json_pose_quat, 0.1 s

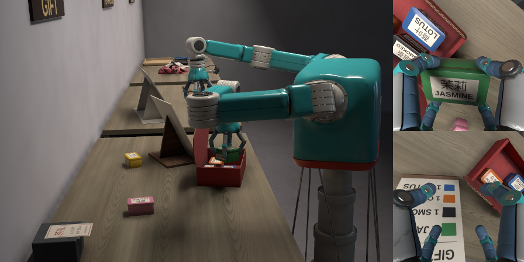R 557 -191 255, -8 6 -100, -8 99 6, 81, tips 0 -48 123, 47 0 123, 0 47 123, -47 0 123. L 361 95 139, 3 -3 -100, -99 -13 -3, 67, tips 0 40 123, 41 0 123, 0 -41 123, -42 0 123. Base. Camera -129 1720 665, 33 -91 -26, -94 -34 -3
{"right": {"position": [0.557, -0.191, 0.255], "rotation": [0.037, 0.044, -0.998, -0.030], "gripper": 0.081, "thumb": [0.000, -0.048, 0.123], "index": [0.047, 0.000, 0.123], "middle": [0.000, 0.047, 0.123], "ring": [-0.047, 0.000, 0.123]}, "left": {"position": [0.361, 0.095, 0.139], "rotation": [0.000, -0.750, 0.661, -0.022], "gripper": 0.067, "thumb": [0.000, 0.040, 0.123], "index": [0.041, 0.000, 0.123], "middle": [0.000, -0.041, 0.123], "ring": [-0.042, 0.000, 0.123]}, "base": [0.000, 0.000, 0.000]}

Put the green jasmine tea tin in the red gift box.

{"left": {"position": [0.362, 0.051, 0.139], "rotation": [-0.003, -0.693, 0.721, -0.021], "gripper": 0.052, "thumb": [0.000, 0.027, 0.120], "index": [0.022, 0.003, 0.119], "middle": [-0.002, -0.022, 0.119], "ring": [-0.021, 0.002, 0.118]}}
